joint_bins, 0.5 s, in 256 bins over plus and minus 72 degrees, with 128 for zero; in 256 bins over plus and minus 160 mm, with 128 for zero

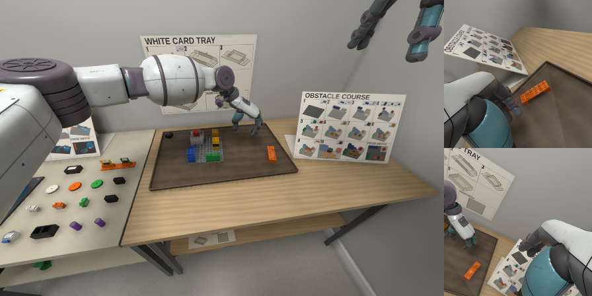R joints 134 63 -55 119 -94 106 -129, 600 -296 468, 0 0 -100, 100 0 0, 119, tips 21 -14 152, 30 130 154, 6 130 155. L joints 128 24 -100 81 117 -51 -45, 811 -88 114, 9 0 -100, 1 100 0, 52, tips 21 -22 153, 30 -95 155, 5 -94 154. Torso joints 348. Base. Head 2 41. Camera 245 3 505, 75 2 -66, 3 -100 0

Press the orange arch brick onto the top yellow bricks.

128 128 128 128 128 128 128 255 128 128 128 128 128 128 128 128 128 125 110 128 119 131 126 132 113 128 128 128 128 128 128 128 128 128 128 128 128 128 128 128
